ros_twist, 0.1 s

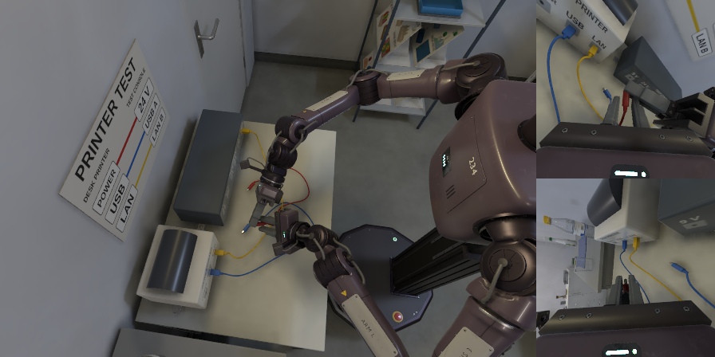R 583 91 148, 28 77 -57, 17 -62 -76, 10. L 555 93 143, 75 -32 -59, 19 -74 64, 21. Base. Camera 491 409 1027, 7 -47 -88, -99 -15 0

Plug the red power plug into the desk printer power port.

right_twist: {linear: {x: 0.000, y: 0.000, z: 0.000}, angular: {x: 0.00, y: 0.00, z: 0.00}}
right_gripper: {position: 0.000}
left_twist: {linear: {x: 0.000, y: 0.000, z: 0.000}, angular: {x: 0.00, y: 0.00, z: 0.00}}
left_gripper: {position: 0.000}
cmd_vel: {linear: {x: 0.000, y: 0.000}, angular: {z: 0.00}}
